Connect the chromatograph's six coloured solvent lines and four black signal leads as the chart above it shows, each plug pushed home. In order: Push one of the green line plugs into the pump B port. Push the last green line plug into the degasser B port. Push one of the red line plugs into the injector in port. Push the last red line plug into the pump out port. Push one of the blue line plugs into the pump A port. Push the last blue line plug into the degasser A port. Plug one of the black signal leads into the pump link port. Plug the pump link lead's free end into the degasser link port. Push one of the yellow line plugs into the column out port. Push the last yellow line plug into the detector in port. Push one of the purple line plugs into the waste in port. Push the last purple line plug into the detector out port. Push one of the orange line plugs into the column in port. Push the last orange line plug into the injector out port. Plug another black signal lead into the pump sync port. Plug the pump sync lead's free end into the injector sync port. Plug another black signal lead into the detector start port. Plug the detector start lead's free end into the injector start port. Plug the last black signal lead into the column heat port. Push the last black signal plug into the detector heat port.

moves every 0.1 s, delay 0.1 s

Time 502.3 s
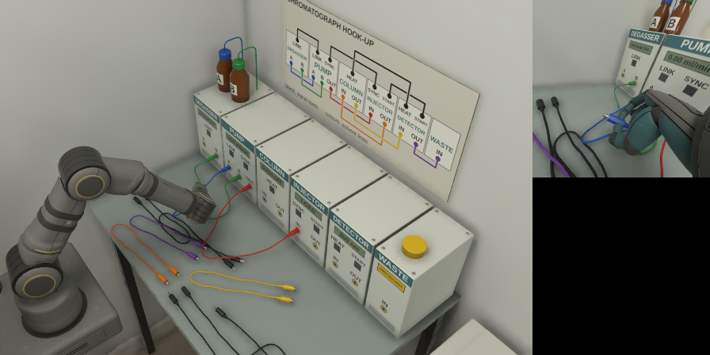C543 R444773523455583533542487590002t515528590i516548592m506538553e408684455

R490500538500532522500
R490500538499532522500
R490500538498532521500
R489500538498532520500
R490500539497532520500
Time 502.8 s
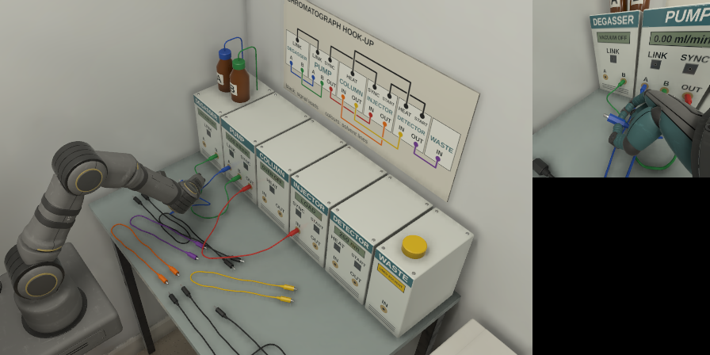C543 R440773539451569552576506564002t515528590i516548592m506538553e405684459

R491500539496533519500
R492500539496533519500
R491500539495533519500
R493501539495533518500
R494502539494533518500
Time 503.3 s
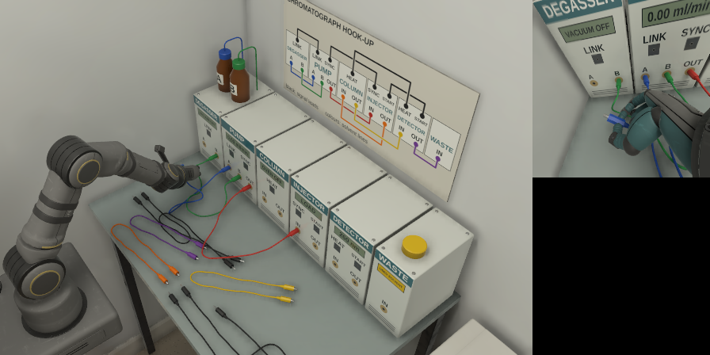C543 R436773554460561568592531526002t515528590i516548592m506538553e402685465

R498502540493533517500
R501503539493533517500
R506505539494533517500
R509506536494533518500
R511506532494533519500
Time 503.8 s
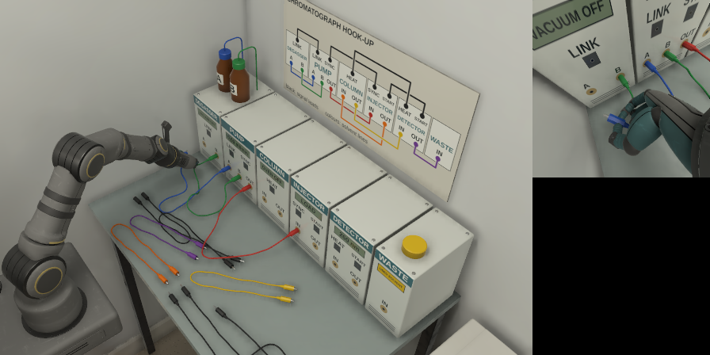C543 R436774570478560577584552483002t515528590i516548592m506538553e402693476

R512505527494533520500e513540526
R511503521494532520500e514541523
R510502515495530519500t503514493e513541520
R509500510496524515500e510536516
R506500506497517511500
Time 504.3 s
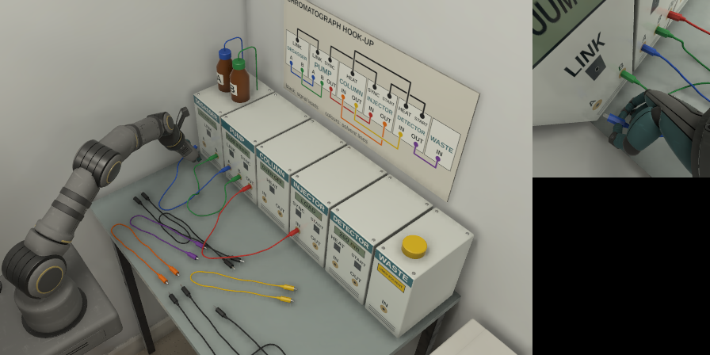C543 R441776580495564577553567449002t515529590i516548592m506538553e406708485

R504499502498510507500
Rt503512494i502489493
Rt502508497i501493496
R501499500t502506498i501494497
hold
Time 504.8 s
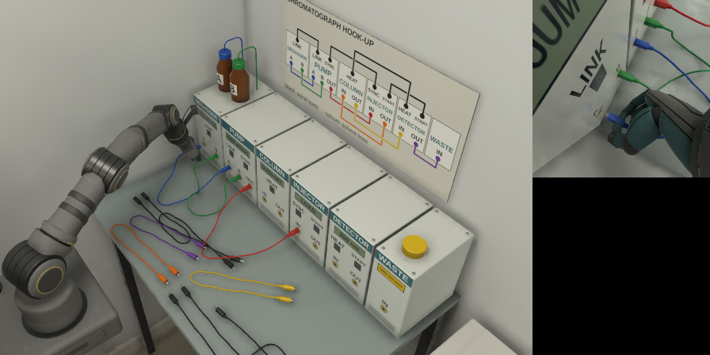C543 R442776581499565576541569441002t517528590i515548592m506538553e407712487

Rt500506498
hold
R501499499501499499500
R501499499503496497500
R502499499505494494500
